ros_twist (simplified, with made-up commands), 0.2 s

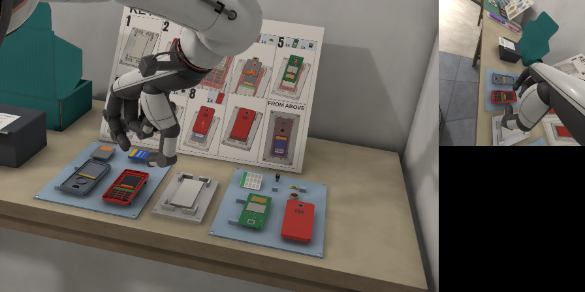R 555 -23 84, -1 0 -100, 55 83 0, 29, tips 24 31 156, 23 102 158, 9 62 105, -14 57 94, -30 55 85. Base. Camera -205 -249 486, 90 11 -42, 17 -98 10

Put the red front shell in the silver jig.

twist: {linear: {x: 0.025, y: 0.016, z: -0.028}, angular: {x: 0.03, y: 0.01, z: 0.67}}
gripper: {position: 0.030}
thumb: {thumb_x: -0.006, thumb_y: -0.002, thumb_z: -0.001}
index: {index_x: 0.000, index_y: 0.000, index_z: 0.000}
middle: {middle_x: 0.000, middle_y: 0.000, middle_z: 0.000}
ring: {ring_x: 0.000, ring_y: 0.000, ring_z: 0.000}
little: {little_x: 0.000, little_y: 0.000, little_z: 0.000}
cmd_vel: {linear: {x: 0.000, y: 0.000}, angular: {z: 0.00}}
